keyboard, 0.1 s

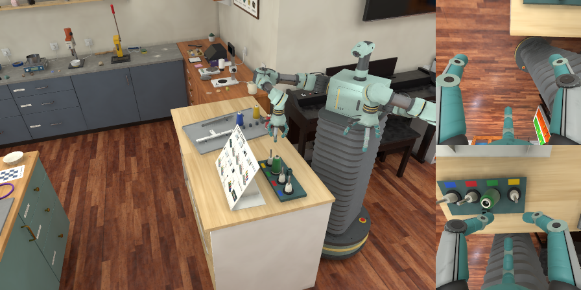R 279 999 1489, -1 100 -1, 31 1 95, 57, tips 0 -37 146, 32 18 147, -32 18 146. L 631 855 1223, 0 100 0, -72 0 70, 142, tips 0 82 147, 71 -41 147, -71 -41 147. Base. Camera 1232, -3 57 82, 100 5 0

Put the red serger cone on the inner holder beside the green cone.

R> d1 r3 w23 x1
